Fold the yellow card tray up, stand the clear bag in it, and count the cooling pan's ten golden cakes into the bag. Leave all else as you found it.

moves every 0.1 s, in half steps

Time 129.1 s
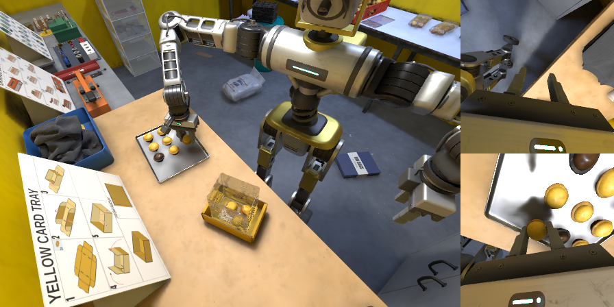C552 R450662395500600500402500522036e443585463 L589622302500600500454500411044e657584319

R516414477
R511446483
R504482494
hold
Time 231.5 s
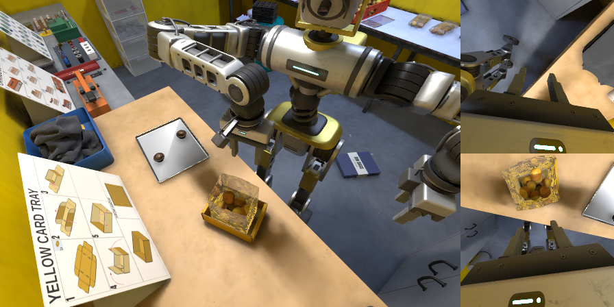C552 R505615335500600500410500544052e456564389 L589622302500600500454500411044e657584319

R502502500
hold
hold
hold
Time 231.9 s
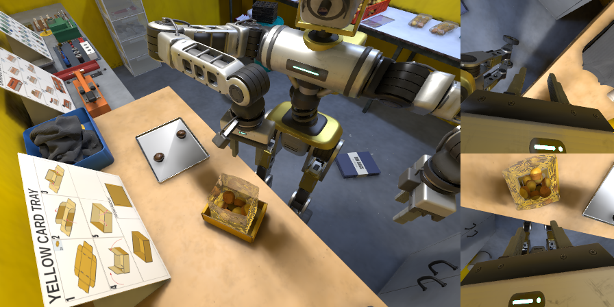C552 R505615335500600500410500544052e456564388 L589622302500600500454500411044e657584319

hold
hold
hold
hold
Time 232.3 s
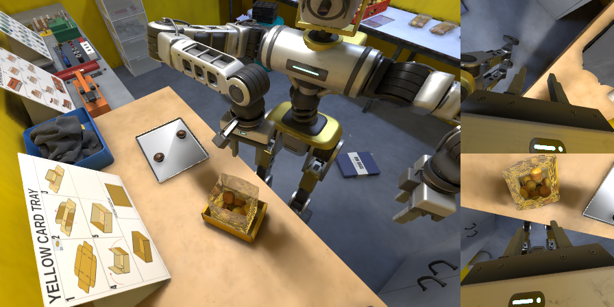C552 R505615335500600500410500544052e456564388 L589622302500600500454500411044e657584319

hold
hold
hold
hold
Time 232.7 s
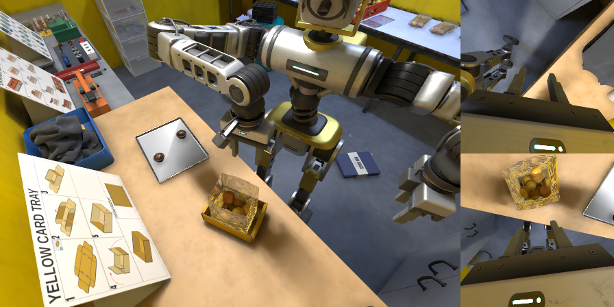C552 R505615335500600500410500544052e456564388 L589622302500600500454500411044e657584319

hold
hold
hold
hold
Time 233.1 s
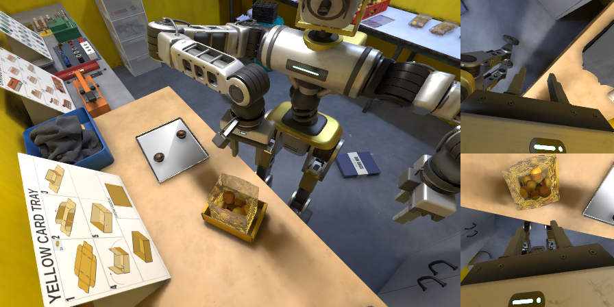C552 R505615335500600500410500544052e456564388 L589622302500600500454500411044e657584319

hold
hold
hold
hold
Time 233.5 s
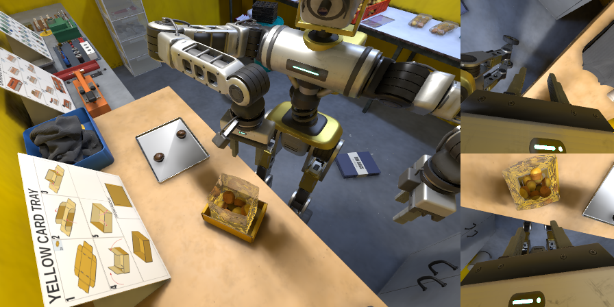C552 R505615335500600500410500544052e456564388 L589622302500600500454500411044e657584319

hold
hold
hold
hold
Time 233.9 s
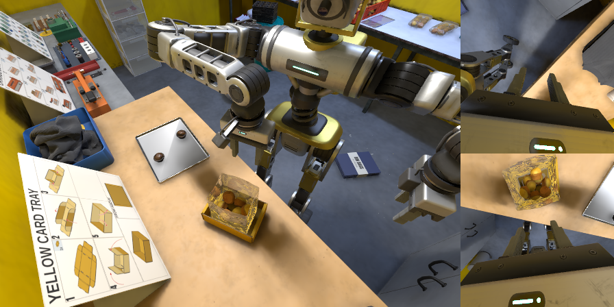C552 R505615335500600500410500544052e456564388 L589622302500600500454500411044e657584319

hold
hold
hold
hold
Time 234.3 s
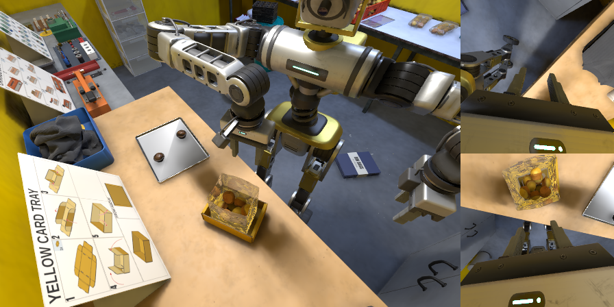C552 R505615335500600500410500544052e456564388 L589622302500600500454500411044e657584319

hold
hold
hold
hold
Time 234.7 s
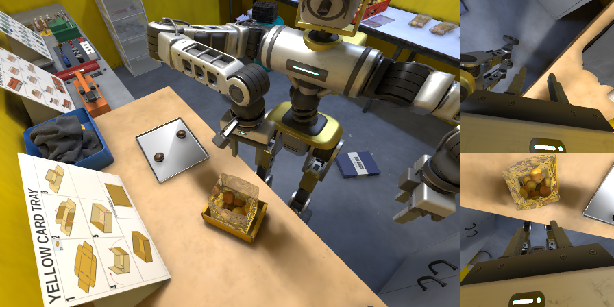C552 R505615335500600500410500544052e456564388 L589622302500600500454500411044e657584319

hold
hold
hold
hold
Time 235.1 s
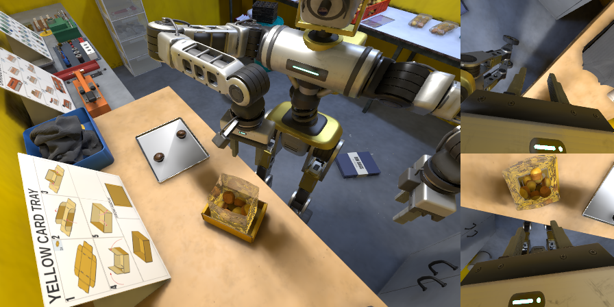C552 R505615335500600500410500544052e456564388 L589622302500600500454500411044e657584319

hold
hold
hold
hold
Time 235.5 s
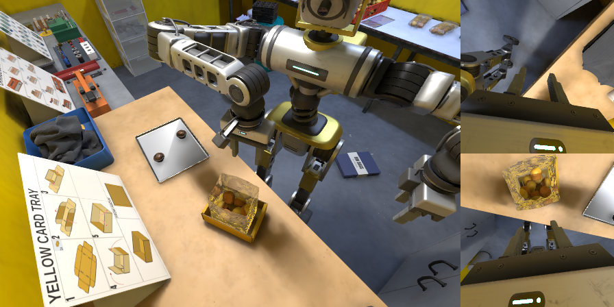C552 R505615335500600500410500544052e456564388 L589622302500600500454500411044e657584319

hold
hold
hold
hold
